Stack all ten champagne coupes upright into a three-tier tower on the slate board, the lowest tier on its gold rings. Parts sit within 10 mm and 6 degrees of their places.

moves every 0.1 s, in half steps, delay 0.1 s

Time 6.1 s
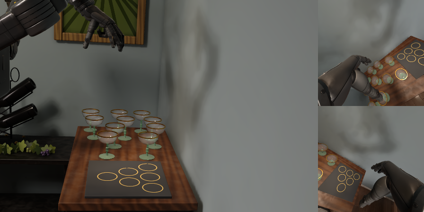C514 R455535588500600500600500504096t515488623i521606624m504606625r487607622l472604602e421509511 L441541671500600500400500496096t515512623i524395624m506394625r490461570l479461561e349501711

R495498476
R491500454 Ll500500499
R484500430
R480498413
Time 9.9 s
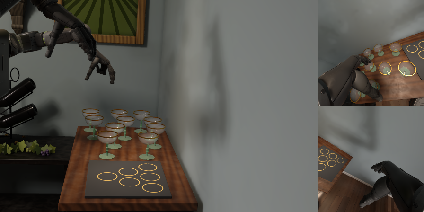C514 R442535519500600500600500504096t515488623i521606624m504606625r487607622l472604602e386529460 L442588688493598482407487467096t515512623i524395624m506394625r490460567l479461560e354555725

L534590436513520499500e562602474
L534578426514522495500e562596466
L532564419512522495500e559588459
L529552416510520494500e554578456
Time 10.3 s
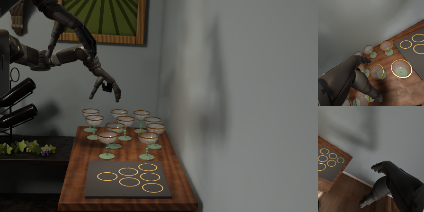C514 R442535519500600500600500504096t515488623i521606624m504606625r487607622l472604602e386529460 L449605674493599491402491480096t515512623i524395624m506394625r490460567l479461560e367575719

L524540419510518492500e550566455
L518532426508516492500e541556457
L517522432506514491500e537546460
L512514443506512493500e529536466
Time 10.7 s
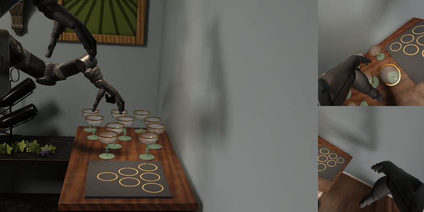C514 R442535519500600500600500504096t515488623i521606624m504606625r487607622l472604602e386529460 L454612659497600497400497491096t515512623i524395624m506394625r490460567l479461560e376587710

L508508457505508495500
L505504472503506497500
L501502488
hold
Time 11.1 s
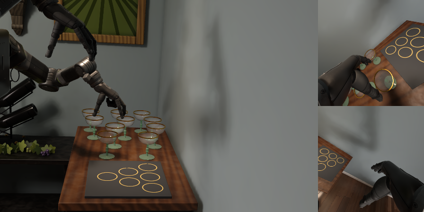C514 R442535519500600500600500504096t515488623i521606624m504606625r487607622l472604602e386529460 L455613652499600500400499496096t515512623i524395624m506394625r490460567l479461560e380590706

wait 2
L500498500
L500502500
L498518500
L496538501499500498500
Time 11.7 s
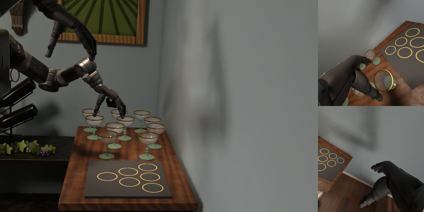C514 R442535519500600500600500504096t515488623i521606624m504606625r487607622l472604602e386529460 L455614652500600500400500496096t515512623i524395624m506394625r490460567l479461560e379591706

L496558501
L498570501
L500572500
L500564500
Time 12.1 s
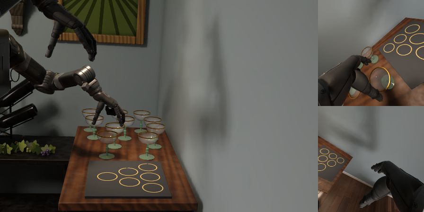C514 R442535519500600500600500504096t515488623i521606624m504606625r487607622l472604602e386529460 L455626653500600500400500496096t515512623i524395624m506394625r490460567l479461560e374595706

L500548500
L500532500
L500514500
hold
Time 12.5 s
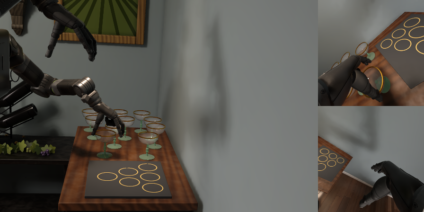C514 R442535519500600500600500504096t515488623i521606624m504606625r487607622l472604602e386529460 L455635652500600500400500496096t515513623i524395624m506394625r490460567l479461560e372597705

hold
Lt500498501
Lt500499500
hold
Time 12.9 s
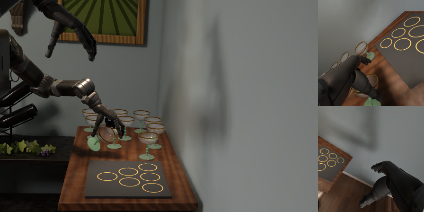C514 R442535519500600500600500504096t515488623i521606624m504606625r487607622l472604602e386529460 L455636652501600500400500496096t515512623i524395624m506394625r490460567l479461560e372597705

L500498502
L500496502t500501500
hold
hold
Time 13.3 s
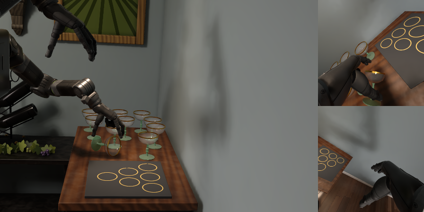C514 R442535519500600500600500504096t515488623i521606624m504606625r487607622l472604602e386529460 L455635653501600500400501496096t515512623i524395624m506394625r490460567l479461560e372597705

hold
L500478500
L502460500502498500500
L504460501509490504500
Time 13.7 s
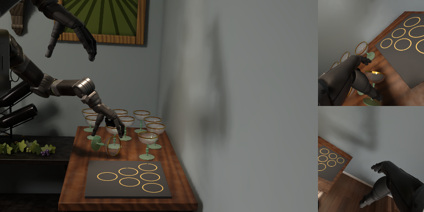C514 R442535519500600500600500504096t515488623i521606624m504606625r487607622l472604602e386529460 L455633653501600500400501496096t515512623i524395624m506394625r490460567l479461560e373596705

L506476499514480510500
L511486498519474513500
L513490499521472513500
L511492498522472512500
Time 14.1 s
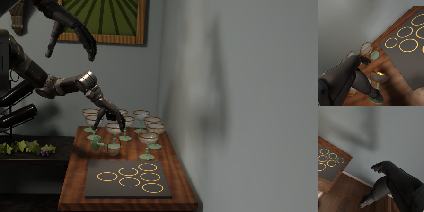C514 R442535519500600500600500504096t515488623i521606624m504606625r487607622l472604602e386529460 L456628653493599510402495481096t515512623i524395624m506394625r490460567l479461560e383598698

L511492498522474512500
L510492500522474512500
L510492500520474511500e554492457
L509492498520474511500e553480468
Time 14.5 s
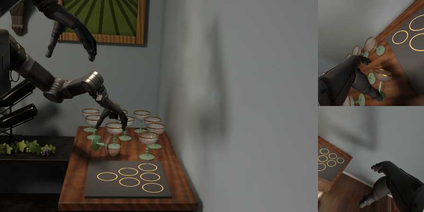C514 R442535519500600500600500504096t515488623i521606624m504606625r487607622l472604602e386529460 L458627653482596522408491462096t515512623i524395624m506394625r490460567l479461560e394598689

L512492495518478511500e564438491
L509494496516478510500e577394506
L509494504518476511500e577376506
L508494508520474511500e572386485
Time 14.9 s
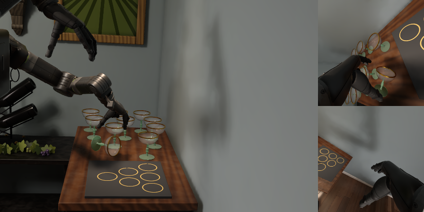C514 R442535519500600500600500504096t515488623i521606624m504606625r487607622l472604602e386529460 L460625653471591530416491446096t515512623i524395624m506394625r490460567l479461560e408581689

L509492504519472513500e562402466
L510492502521472513500e553418453
L510492502522472512500e547430441
L510494502522472512500e540442438
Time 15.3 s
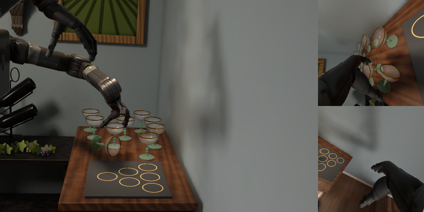C514 R442535519500600500600500504096t515488623i521606624m504606625r487607622l472604602e386529460 L461624654456583536429493430096t515512623i524395624m506394625r490460567l479461560e420563680

L512492503520472511500e535452432
L510494502518476511500e528464435
L507492504515482508500e519476449
L503494503509488504500e510488467
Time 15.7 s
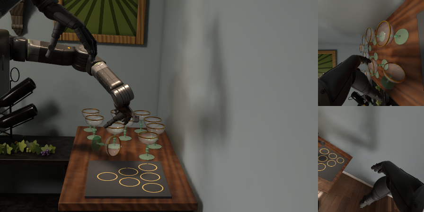C514 R442535519500600500600500504096t515488623i521606624m504606625r487607622l472604602e386529460 L463623654443574537444498417096t515512623i524395624m506394625r490460567l479461560e426556667

hold
hold
L498500501
hold
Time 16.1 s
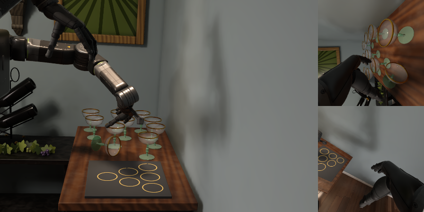C514 R442535519500600500600500504096t515488623i521606624m504606625r487607622l472604602e386529460 L464622654441572537447500415096t515512623i524395624m506394625r490460567l479461560e427555666

hold
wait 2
L495498503
hold
hold
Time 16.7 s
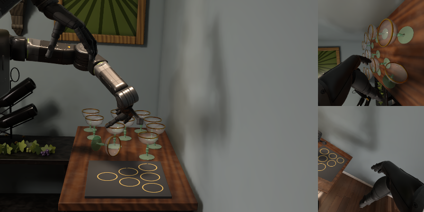C514 R442535519500600500600500504096t515488623i521606624m504606625r487607622l472604602e386529460 L463622654441572537447500415096t515512623i524395624m506394625r490460567l479461560e427555666

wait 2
Li499500500r500500503l500500501
Li498500500m499500500r499501520l501503511
Lm498500500r497478548l499493536
Li498500500r497441551l494462547
Lr498439533l491434530
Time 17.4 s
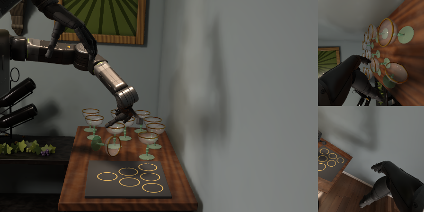C514 R442535519500600500600500504096t515488623i521606624m504606625r487607622l472604602e386529460 L463622654441572537447500415096t515513623i522394624m505394625r489454603l480462584e427555666

Ll493446509
Lr501484498l499472495
Lr500491499l501490496
L500506502l501494497e501498494
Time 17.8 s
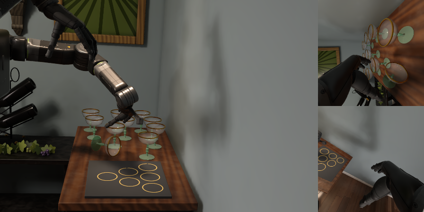C514 R442535519500600500600500504096t515488623i521606624m504606625r487607622l472604602e386529460 L463622654441572537447500415096t515512623i521394624m504394625r488399622l472401605e427555666

L500518500e503498486
L498534500e505500479
L498548501e503512478
L498560501e501530478
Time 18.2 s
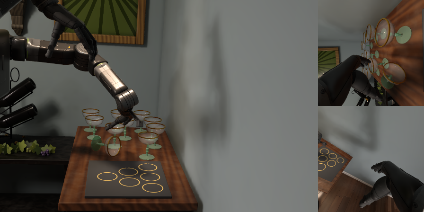C514 R442535519500600500600500504096t515488623i521606624m504606625r487607622l472604602e386529460 L463627654441572537447500415096t515512623i521394624m504394625r487393622l472396602e427556662

L498564501e499540479
L493564504
L490562508
L487556511
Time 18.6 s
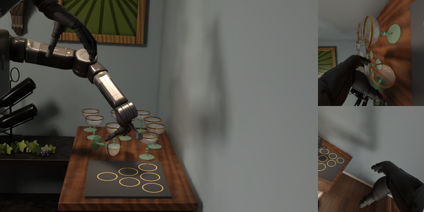C514 R442535519500600500600500504096t515488623i521606624m504606625r487607622l472604602e386529460 L463640654441572537447500415096t515512623i521394624m504394625r487393622l472396602e427564659

L487542509
L490526506
L495512503
hold
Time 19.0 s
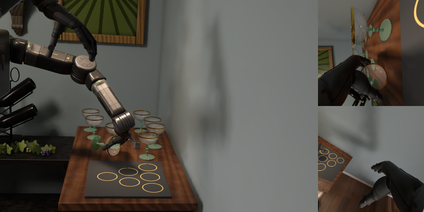C514 R442535519500600500600500504096t515488623i521606624m504606625r487607622l472604602e386529460 L461648656441572537447500415096t515512623i521394624m504394625r487393622l472396602e426568659

hold
hold
Lt500495501i500505501m500505500r500505500l500503502
Lt500490501i500510501m500511500r500510500l500507504
Lt500488501i500512501m500512500r500511500l500508504
